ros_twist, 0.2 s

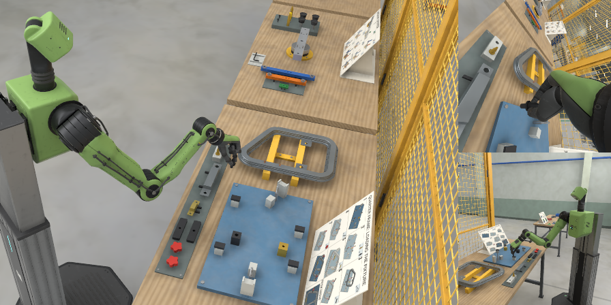R 627 -269 138, 12 -41 -91, 97 25 1, 4, tips 15 33 124, 16 59 126, 7 45 63, -10 43 55. Base. Camera -424 -1336 1403, 54 56 -63, 76 -64 8

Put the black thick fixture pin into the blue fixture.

twist: {linear: {x: -0.164, y: -0.231, z: -0.001}, angular: {x: -0.07, y: -0.02, z: -0.70}}
gripper: {position: 0.000}
thumb: {thumb_x: 0.000, thumb_y: 0.000, thumb_z: 0.000}
index: {index_x: 0.000, index_y: 0.000, index_z: 0.000}
middle: {middle_x: 0.000, middle_y: 0.000, middle_z: 0.000}
ring: {ring_x: 0.000, ring_y: 0.000, ring_z: 0.000}
cmd_vel: {linear: {x: 0.000, y: 0.000}, angular: {z: 0.00}}
